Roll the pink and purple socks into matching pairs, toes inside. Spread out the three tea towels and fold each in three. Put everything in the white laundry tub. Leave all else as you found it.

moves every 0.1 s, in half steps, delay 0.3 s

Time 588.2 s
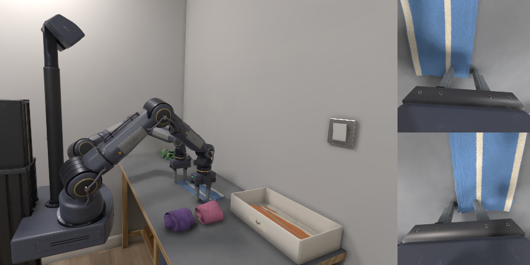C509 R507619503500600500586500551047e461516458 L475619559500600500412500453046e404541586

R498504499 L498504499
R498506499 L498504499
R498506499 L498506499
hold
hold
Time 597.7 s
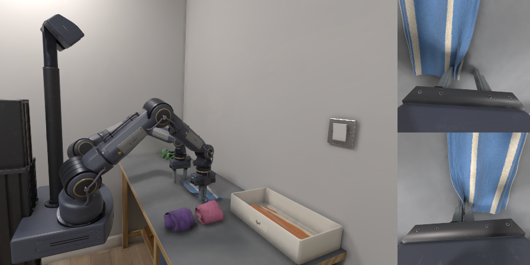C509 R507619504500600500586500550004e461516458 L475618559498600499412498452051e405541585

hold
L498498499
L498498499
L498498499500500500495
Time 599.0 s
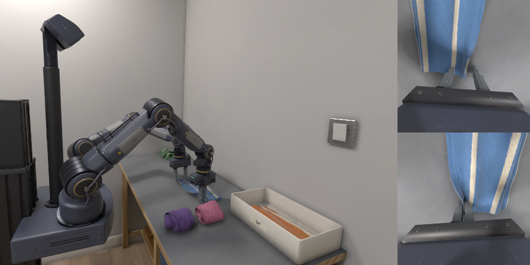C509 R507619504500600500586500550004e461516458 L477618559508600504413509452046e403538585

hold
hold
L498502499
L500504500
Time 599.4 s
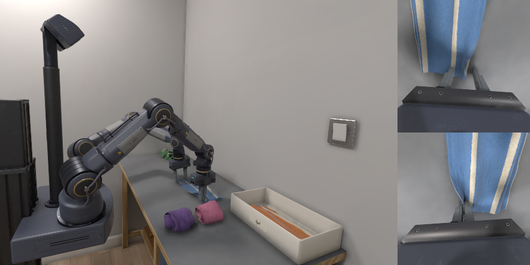C509 R507619504500600500586500550004e461516458 L477618559509599505413510452046e402538585

L500506500
L501506498
hold
hold
L501504498500500500460
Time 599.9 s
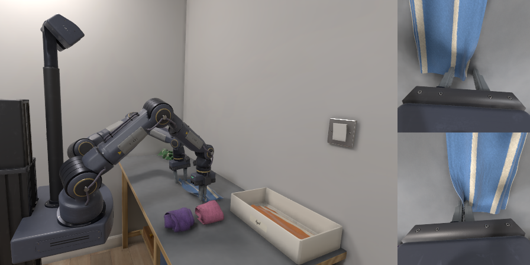C509 R506619504500600500586500550004e461516458 L477619559509599505413510452046e403538585

L503504500500500500460
L506504502501500498460
L510504503
L511504505501500498464
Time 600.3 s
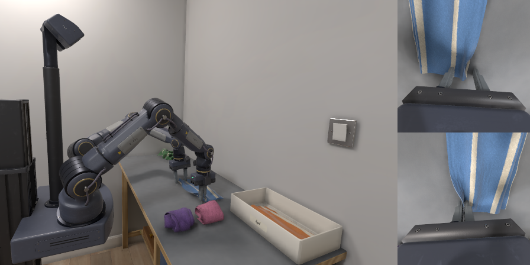C509 R507619504500600500586500550004e461516458 L477619559508600505413509452046e403538585

L508502503
L506504505
L506508505
L504510505
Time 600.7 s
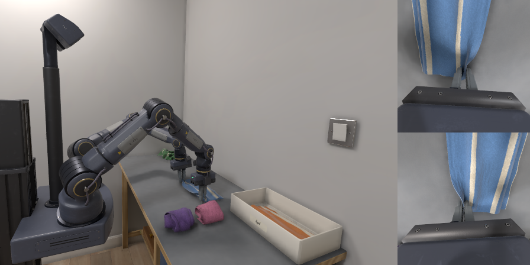C509 R506619504500600500586500550004e461516458 L479619560509600505412510453005e404539585

L502508504
L499506504
hold
hold
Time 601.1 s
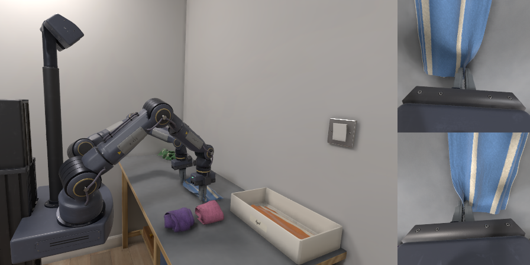C509 R507619504500600501586500550004e461516458 L480618560509600505413510453004e405539584

hold
R504492501 L502496504
R509478501500500497500 L505484506
R510468503501502496500 L505476506
R508464503504502495500 L505472504
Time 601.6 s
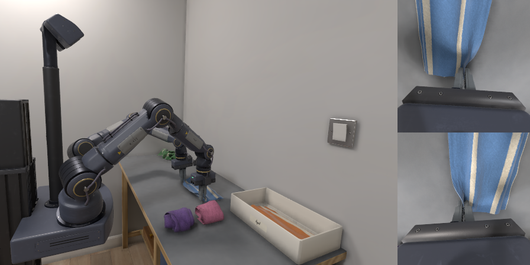C509 R507619504500600500586500550004e461516458 L480618560509599505412510453004e404539584

R508466503 L506468502
R508470503502502497500 L508470503
R505482504 L503482502
R502492501500500497500 L500494500
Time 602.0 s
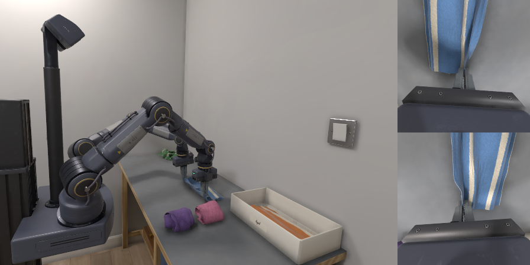C509 R509613505503600502587497550003e459513456 L482613562508600505413510453003e404536583

hold
hold
hold
R503494500 L502494501500500497500
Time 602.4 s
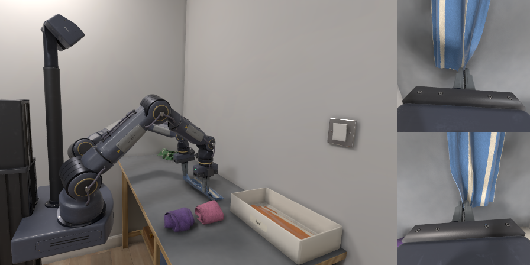C509 R510609505504600502587495549003e458512456 L483610562509600505413510453003e405536583

R508488503501500498500 L508488503
R514480508502502497500 L514478508501500498500
R520472510504502495500 L519470508502500497500
R523466512505502494500 L522464511504500495500
R525462513505502494500 L523462512504502495500
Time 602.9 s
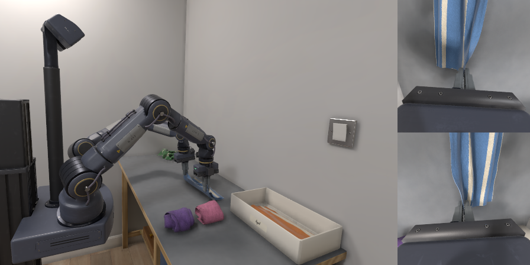C509 R511608506505600502587494549003e458512456 L484608563510599505413511453003e405535582

R526462512503502492500 L523462512
R526462512503502492500 L523460512501502496500e510502493
R523460512505502494500 L522460511502502494500e512502494
R521460512504502495500 L519460511504500495500
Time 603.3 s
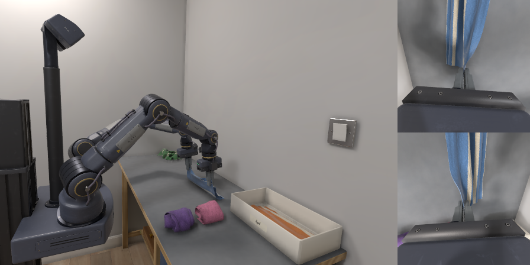C509 R517600509510599505587489547003e458512456 L489601565512599507413514453003e407533580

R520460510504502495500 L519458508504500495500
R519460508502502494500 L519458508
R517458507502502494500 L519458508501502496500
R517458507504500495500 L517458507504502495500
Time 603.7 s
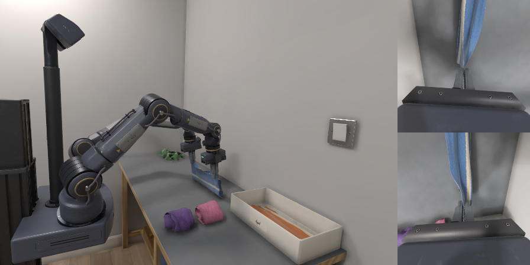C509 R522592512514599508588484546003e458512457 L494592568515598508413517454003e408532578

R517458507504500495500 L516456509504500495500
R517458507502502494500 L516456509504500495500
R516456509 L514456508504500495500
R515456506502500497500 L515456506502500494500
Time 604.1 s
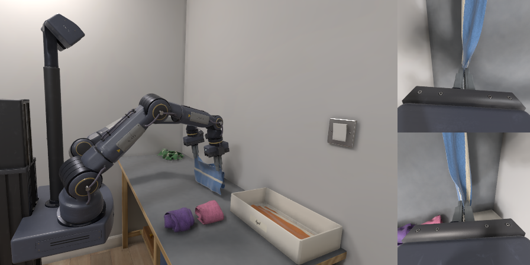C509 R527582514518598510587479545003e457512457 L499582570519598509413521455003e410530574

R514454505504500495500 L515454506502502494500
R514454505502502494500 L513454507504502495500
R511458505502502494500 L511458505504500495500
R509462504 L509462504
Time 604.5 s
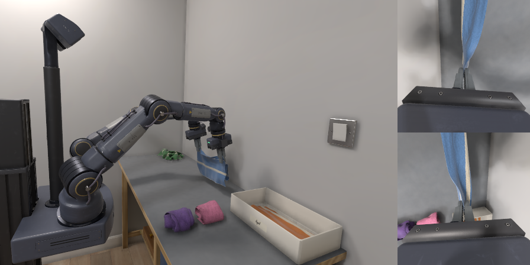C509 R530574515521597511587476544003e457513459 L502574572522597510414524456003e412528571

R506470502502500497500 L505470504502500497500
R503480502 L504480501
R500488500 L500488500
L498496499
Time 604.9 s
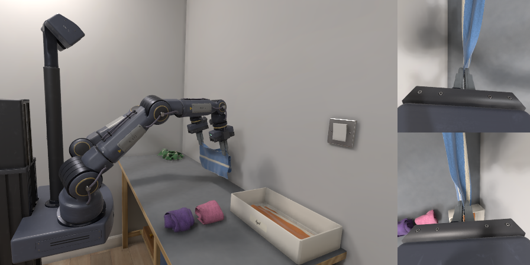C509 R533565517524596512586473543003e458513460 L505565573524596512414527457003e414527567

hold
hold
hold
hold
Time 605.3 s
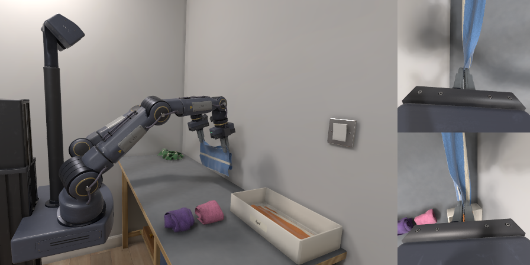C509 R534563517525596513586472543003e458514461 L505563573525596512414528457003e415527566

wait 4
B500497500
B500490500
B500481500
B500472500
B500464500
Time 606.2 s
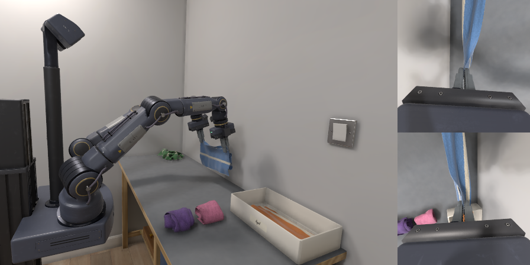C509 R534563516525596512586472543003e458514459 L506563573525596512414528457003e415527564

B500456500
B499449500
B499442500
B500439500
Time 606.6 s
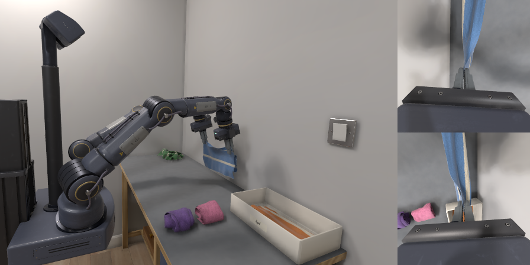C509 R540563504525596512586472543003e465514445 L512563561525596512414528457003e422527551

B500436500
B500434500
B500431501
B500430501
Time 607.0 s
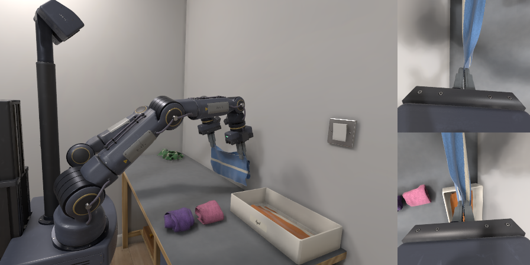C509 R553563478525596513586472543003e477514421 L525563534525596512414528457003e434527527

B499433500
R497498500 B499435499
B500439500
B500442500
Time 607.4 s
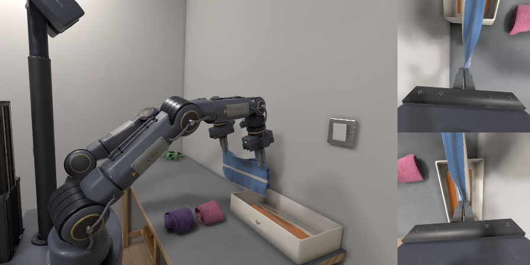C509 R564563454525596513586472543003e490514394 L536563510525596512414528457003e447527500

B500449500
B500456500
B500463500
B500471500
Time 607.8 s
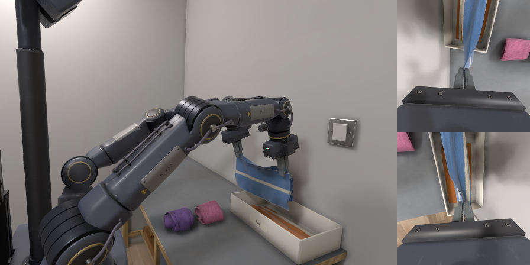C509 R576563430524596513586472543003e501514372 L548563487525596512414528457003e458527477

B500480500
B500489500
hold
hold
